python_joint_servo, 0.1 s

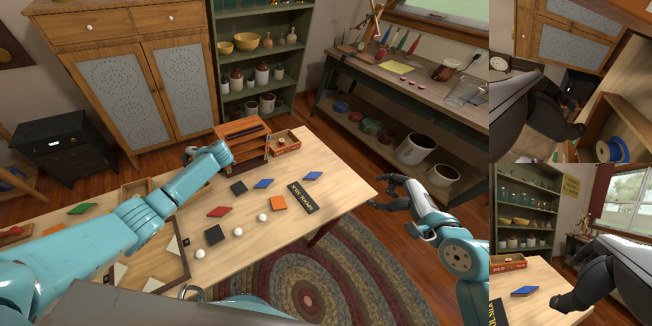R joints -14 25 14 125 35 -40 30, 453 -309 202, 51 43 -74, 85 -35 38, 41, tips 15 8 124, 15 85 125, 6 43 74. L joints 39 8 -37 65 -29 -98 58, 533 298 83, -22 48 -85, -73 -66 -18, 17, tips 15 -24 124, 15 -68 126, 7 -44 75. Torso joints 379. Base. Camera 122 12 651, 64 10 -76, 15 -99 0
right.servo_j([-0.237, 0.432, 0.237, 2.179, 0.613, -0.704, 0.522])
right.gripper.move(0.041)
right.move_thumb(0.015, 0.008, 0.124)
right.move_index(0.015, 0.085, 0.125)
right.move_middle(0.006, 0.043, 0.074)
left.servo_j([0.680, 0.142, -0.639, 1.128, -0.511, -1.703, 1.020])
left.gripper.move(0.017)
left.move_thumb(0.015, -0.024, 0.124)
left.move_index(0.015, -0.068, 0.126)
left.move_middle(0.007, -0.044, 0.075)
torso.move(0.379)
base.move(0.000, 0.000, 0.000)

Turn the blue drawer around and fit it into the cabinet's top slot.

right.move_index(0.015, 0.086, 0.125)
right.move_middle(0.006, 0.044, 0.075)
left.servo_j([0.657, 0.153, -0.640, 1.104, -0.518, -1.667, 1.045])
left.gripper.move(0.011)
left.move_thumb(0.015, -0.028, 0.124)
left.move_index(0.015, -0.062, 0.126)
left.move_middle(0.007, -0.044, 0.074)
